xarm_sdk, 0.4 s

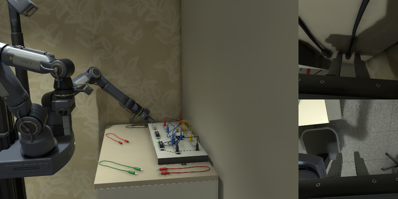R 246 -389 1065, 0 0 -100, -1 -100 0, 25. L 651 497 815, 76 -2 -65, 3 100 0, 25. Base. Camera 461 -1405 1371, 8 98 -20, 100 -9 -3
right.set_servo_cartesian([246.4, -389.4, 1065.0, -179.8, -0.2, -0.5])
right.set_gripper_position(190)
left.set_servo_cartesian([651.5, 497.0, 815.4, 179.8, 49.8, 178.1])
left.set_gripper_position(192)
base.move(0.0, 0.0, 0.0)

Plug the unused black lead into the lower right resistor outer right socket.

right.set_servo_cartesian([246.3, -389.2, 1065.1, -179.8, -0.2, -0.5])
left.set_servo_cartesian([651.6, 496.7, 815.8, 179.1, 49.8, 177.2])
left.set_gripper_position(0)
